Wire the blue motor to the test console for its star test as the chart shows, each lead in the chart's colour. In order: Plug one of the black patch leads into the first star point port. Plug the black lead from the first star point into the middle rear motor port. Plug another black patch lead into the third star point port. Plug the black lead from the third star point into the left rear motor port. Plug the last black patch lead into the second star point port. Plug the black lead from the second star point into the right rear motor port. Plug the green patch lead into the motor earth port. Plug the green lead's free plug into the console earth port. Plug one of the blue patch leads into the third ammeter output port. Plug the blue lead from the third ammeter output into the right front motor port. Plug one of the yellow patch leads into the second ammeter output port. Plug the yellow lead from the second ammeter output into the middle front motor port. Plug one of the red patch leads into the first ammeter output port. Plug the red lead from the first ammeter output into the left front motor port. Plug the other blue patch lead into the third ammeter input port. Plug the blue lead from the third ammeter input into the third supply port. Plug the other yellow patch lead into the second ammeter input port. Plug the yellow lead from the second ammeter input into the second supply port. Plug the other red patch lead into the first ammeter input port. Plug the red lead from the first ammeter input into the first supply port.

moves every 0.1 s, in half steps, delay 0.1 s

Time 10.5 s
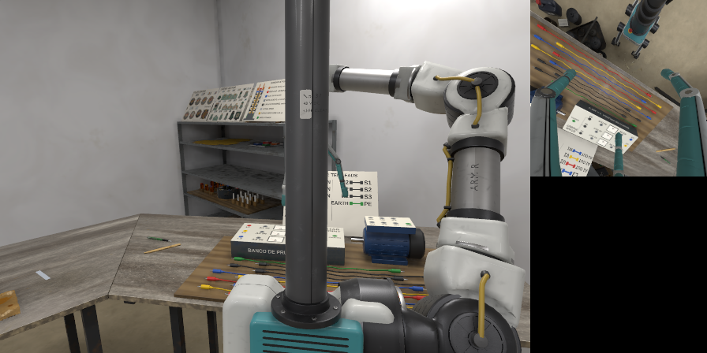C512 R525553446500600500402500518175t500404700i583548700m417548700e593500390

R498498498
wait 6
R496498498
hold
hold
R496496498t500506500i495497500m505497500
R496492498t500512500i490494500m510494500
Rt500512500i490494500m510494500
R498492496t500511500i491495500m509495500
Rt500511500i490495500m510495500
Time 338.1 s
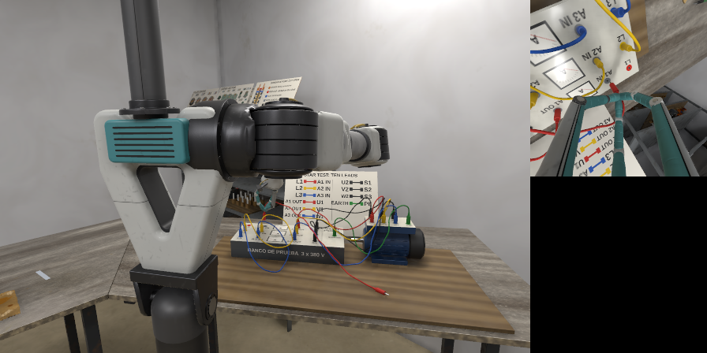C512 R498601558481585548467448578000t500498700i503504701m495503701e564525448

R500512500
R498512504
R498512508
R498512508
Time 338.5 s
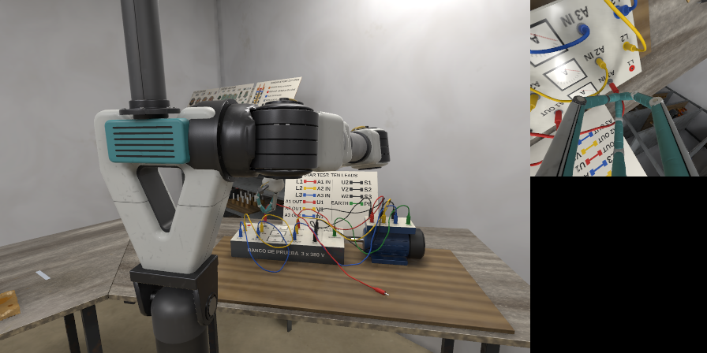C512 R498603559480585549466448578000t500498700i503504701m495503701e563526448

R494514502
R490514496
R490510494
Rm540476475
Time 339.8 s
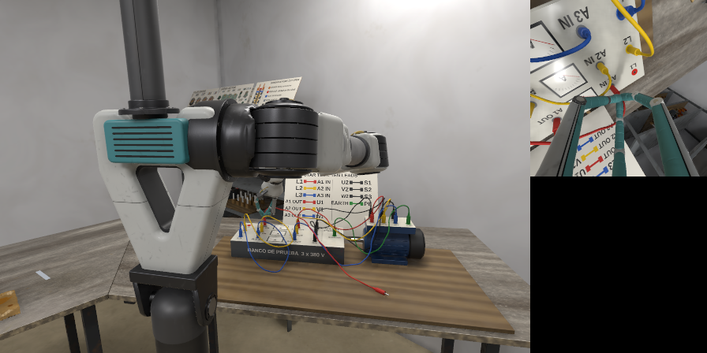C512 R497607558480584550467446578000t500502697i503506701m496506700e563530448

R500536494
R500534494
hold
hold
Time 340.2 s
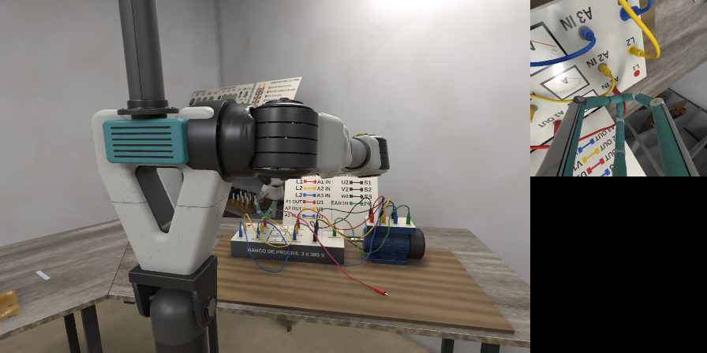C512 R497609558480584550467446577000t500503697i503507701m496506700e563531447

hold
R496512496
R496500498
R494492500e496484508
R494490502i451467463m550468464
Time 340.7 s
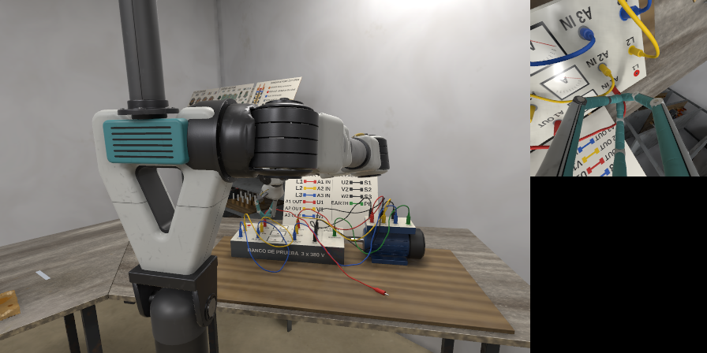C512 R497608558480584550467446578000t500502697i503507701m496506700e563530448

Rt500524487i463474474m538475475
R496498498t500502498i488489491m513490492
Rt500486502i507500498m494501498
R496498494t500494502i503498499m499499499
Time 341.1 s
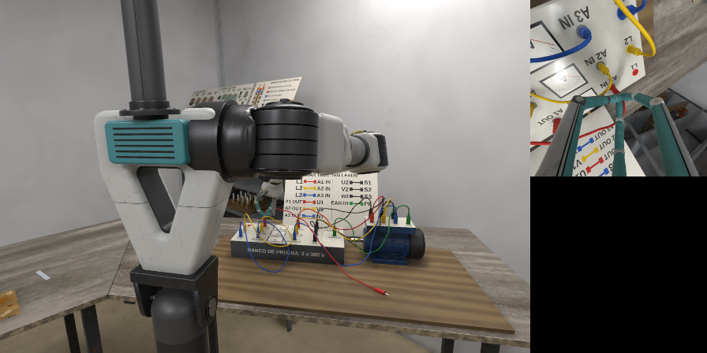C512 R497607558480585549467448578000t500498698i504505700m495504700e562529448

R500482486t500491502i507501500m495503500
R505462476t500488501i510504500m491505500
R515432460496498498500t500486500i508505500m490506500
R525412443492498496500t500489500m494504500
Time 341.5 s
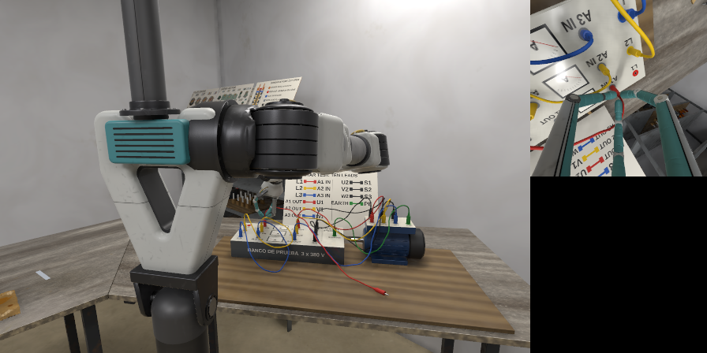C512 R498605556481585549466448578019t500483700i514507699m486507699e565527447

R540404427482496488500t500499500m499501501
R552412413472494483500t500504500e537416473
R566436403463490477500m501499500e528418481
R578462398459490473500
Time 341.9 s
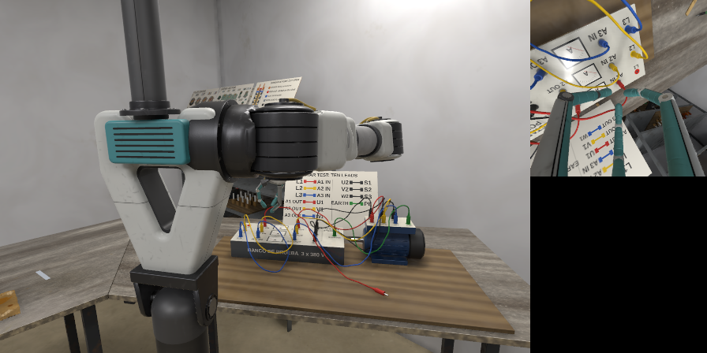C512 R506590543486591538461460583025t500481699i516509699m483510700e572515442

R582488398455490471500
R586504400455490471500
R584514404453490471500
R584522408453490471500e500478498
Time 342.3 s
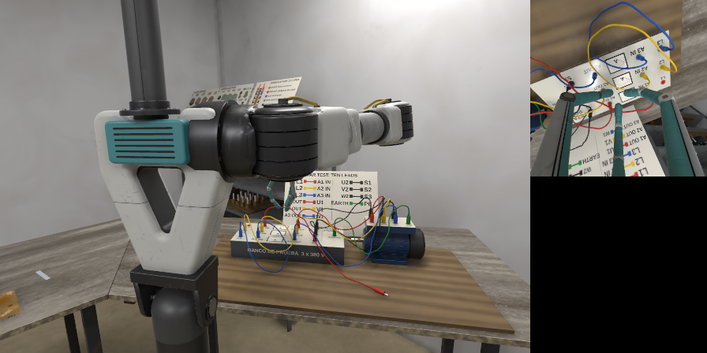C512 R520590526499599515452486587024t500481699i516509699m484509699e574508440

R582526410453490471500
R580528412455490471500
R578530414455488469500
R578532414455488469500
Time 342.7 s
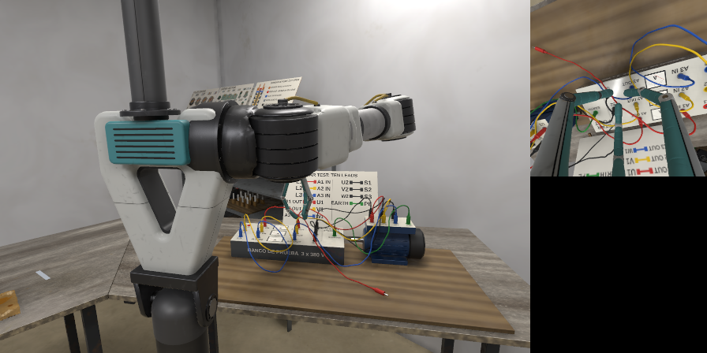C512 R533594512512599495447511584024t500481699i516509699m484509699e574506440

R580534414455490469500
R580536414455490471500e492512508
R580538412455490471500e492514508
R580542410455490471500
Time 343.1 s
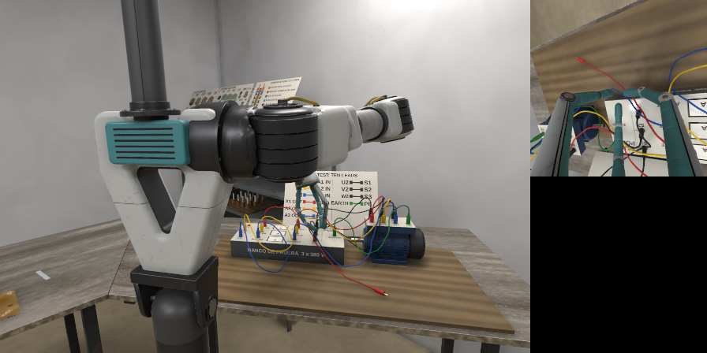C512 R547600497528592473446539575024t500481699i516509699m484509699e573508442

R582552408455490471500
R582562408455490471500
R578576412457490471500
R572586420461490473500
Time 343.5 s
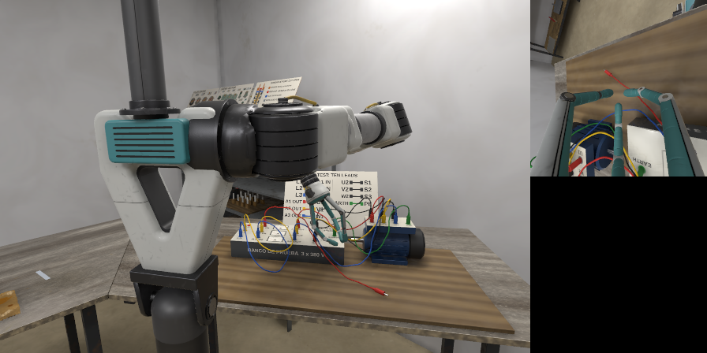C512 R561607482543578454451563560024t500481699i516509699m484509699e571514443

R559590433470492479500e482564510
R545588449480494486500e482558510
R529574465490496492500
R516558478
